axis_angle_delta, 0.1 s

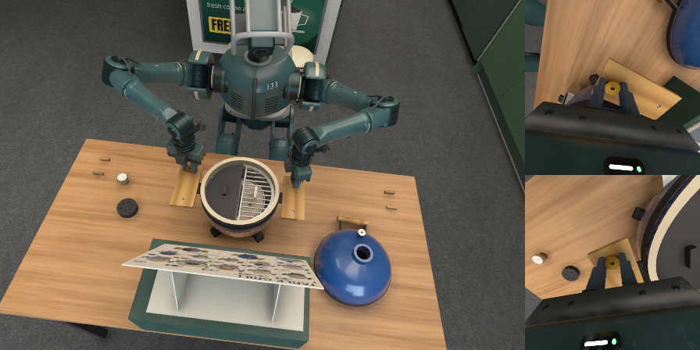R 430 -184 961, 1 0 -100, 21 98 0, 23. L 436 169 960, 1 -1 -100, 96 26 1, 25. Base. Camera 1043 63 1879, -56 0 -83, -9 99 5

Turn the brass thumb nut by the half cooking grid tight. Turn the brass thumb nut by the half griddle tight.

right position: 0.0 0.1 0.0; rotation: 0.92 -0.27 0.29 0.2; gripper: 2.2
left position: 0.0 0.0 -0.2; rotation: 0.01 -0.01 -1.00 29.5; gripper: 2.1
base: 0.0 0.0 0.0
